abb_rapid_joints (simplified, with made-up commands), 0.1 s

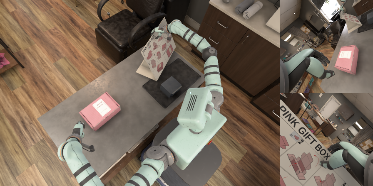R joints 94 71 -78 57 128 -55 -3, 690 -385 250, 20 7 -98, 92 32 21, 17, tips 13 30 104, 18 63 105, 4 55 105. L joints 59 124 -43 101 164 -68 -19, 420 426 342, 14 -10 -99, -81 57 -17, 24, tips 12 -21 105, 18 -58 105, 4 -58 105. Torso joints 237. Base. Camera 66 416 1252, 31 -34 -89, -68 -73 4
T_ROB_R: MoveAbsJ [93.7,70.9,-78.4,57.1,127.9,-54.5,-2.9], v10, fine, tool0;
T_ROB_R: g_MoveTo 16.8;
T_ROB_R: Set_thumb [12.8,29.6,104.4];
T_ROB_R: Set_index [17.8,63.3,105.2];
T_ROB_R: Set_middle [3.7,54.7,105.3];
T_ROB_L: MoveAbsJ [59.4,124.0,-43.0,101.2,164.2,-67.6,-18.7], v10, fine, tool0;
T_ROB_L: g_MoveTo 24.4;
T_ROB_L: Set_thumb [12.1,-20.7,105.0];
T_ROB_L: Set_index [17.7,-57.6,105.4];
T_ROB_L: Set_middle [3.8,-57.6,105.3];
Set_torso [237.4];
Set_base [0.0,0.0,0.0];

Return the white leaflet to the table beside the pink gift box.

T_ROB_R: MoveAbsJ [93.7,71.0,-78.4,57.2,127.9,-54.5,-2.9], v10, fine, tool0;
T_ROB_R: g_MoveTo 13.4;
T_ROB_R: Set_thumb [12.8,33.6,104.4];
T_ROB_R: Set_index [17.8,63.2,105.1];
T_ROB_R: Set_middle [3.7,54.2,105.2];
T_ROB_L: Set_thumb [12.2,-20.7,105.0];
T_ROB_L: Set_index [17.6,-57.7,105.4];
T_ROB_L: Set_middle [3.8,-57.7,105.3];
Set_base [-0.1,0.2,0.0];
